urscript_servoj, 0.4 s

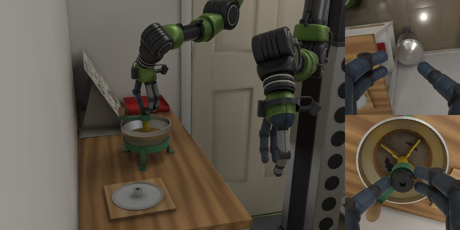R joints -39 39 50 -39 -96 -80, 585 100 177, 0 0 -100, -46 89 0, 29, tips 0 -23 145, 12 23 146, -12 23 146. L joints 47 9 101 -21 -75 -148, 387 610 208, 0 0 -100, 17 98 0, 39, tips 0 29 146, 12 -28 147, -12 -27 147. Torso joints 774. Base. Camera 737 1267 569, -19 -92 -34, -98 20 -1
servoj([-0.6826, 0.6753, 0.8735, -0.6848, -1.6830, -1.3964]) # right
rq_move(197) # right
set_thumb([0.000, -0.023, 0.145]) # right
set_index([0.012, 0.023, 0.146]) # right
set_middle([-0.012, 0.023, 0.146]) # right
servoj([0.8279, 0.1570, 1.7638, -0.3622, -1.3168, -2.5898]) # left
rq_move(175) # left
set_thumb([0.000, 0.029, 0.146]) # left
set_index([0.012, -0.028, 0.147]) # left
set_middle([-0.012, -0.027, 0.147]) # left
set_torso([0.774])
set_base([0.000, 0.000, 0.0000])

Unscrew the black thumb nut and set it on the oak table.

servoj([-0.6821, 0.6787, 0.8625, -0.6842, -1.6761, -1.3909]) # right
rq_move(206) # right
set_thumb([0.000, -0.019, 0.144]) # right
set_index([0.012, 0.015, 0.145]) # right
set_middle([-0.012, 0.019, 0.145]) # right
servoj([0.8279, 0.1581, 1.7623, -0.3623, -1.3180, -2.5903]) # left
rq_move(174) # left
set_middle([-0.012, -0.028, 0.147]) # left
set_base([0.000, 0.000, 0.0002])
